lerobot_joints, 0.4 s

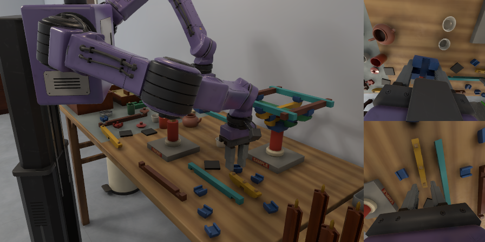R joints 78 43 81 98 -75 -89 -31, 493 -168 863, -1 1 -100, -92 -40 1, 33. L joints 134 17 31 115 -43 -48 93, 435 126 948, 1 0 -100, 36 -93 0, 55. Torso joints 805. Base. Camera 271 -943 1304, 8 93 -36, 100 -8 0
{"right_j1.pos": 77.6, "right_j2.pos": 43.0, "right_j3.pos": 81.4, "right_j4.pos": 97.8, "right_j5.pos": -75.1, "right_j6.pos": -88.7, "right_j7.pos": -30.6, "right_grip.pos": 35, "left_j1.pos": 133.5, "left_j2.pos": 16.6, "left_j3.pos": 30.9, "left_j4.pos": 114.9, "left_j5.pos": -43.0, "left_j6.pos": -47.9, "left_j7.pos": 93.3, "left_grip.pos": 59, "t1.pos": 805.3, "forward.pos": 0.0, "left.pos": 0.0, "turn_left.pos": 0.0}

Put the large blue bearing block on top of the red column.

{"right_j1.pos": 77.3, "right_j2.pos": 42.8, "right_j3.pos": 81.2, "right_j4.pos": 97.9, "right_j5.pos": -76.1, "right_j6.pos": -88.2, "right_j7.pos": -30.2, "right_grip.pos": 35, "left_j1.pos": 144.5, "left_j2.pos": 7.9, "left_j3.pos": 37.2, "left_j4.pos": 128.8, "left_j5.pos": -39.1, "left_j6.pos": -41.4, "left_j7.pos": 111.8, "left_grip.pos": 49, "t1.pos": 804.9, "forward.pos": 0.0, "left.pos": 0.0, "turn_left.pos": 0.0}
